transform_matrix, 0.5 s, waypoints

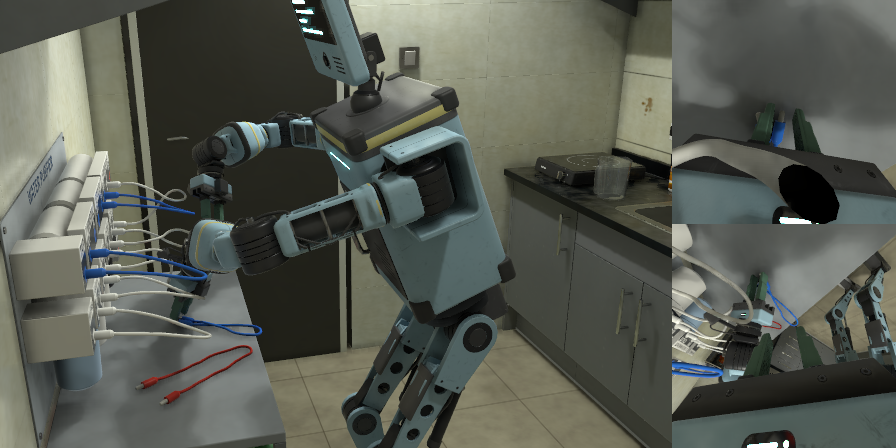R 423 -255 982, 6 61 -79, -69 -55 -48, 34. L 527 -137 806, 34 -28 -90, -63 -77 0, 26. Base. Camera 525 1448 1532, -23 -92 -31, -97 25 -1
right matrix: 0.724 -0.687 0.063 0.423 -0.573 -0.548 0.609 -0.255 -0.384 -0.477 -0.791 0.982; gripper: 0.034
left matrix: 0.698 -0.632 0.337 0.527 -0.569 -0.775 -0.276 -0.137 0.436 0.001 -0.900 0.806; gripper: 0.026
base: 0.000 0.000 0.000

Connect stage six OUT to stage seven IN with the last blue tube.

right matrix: 0.724 -0.687 0.063 0.423 -0.573 -0.548 0.609 -0.255 -0.384 -0.477 -0.790 0.982
left matrix: 0.698 -0.634 0.334 0.519 -0.570 -0.773 -0.278 -0.131 0.434 0.003 -0.901 0.797
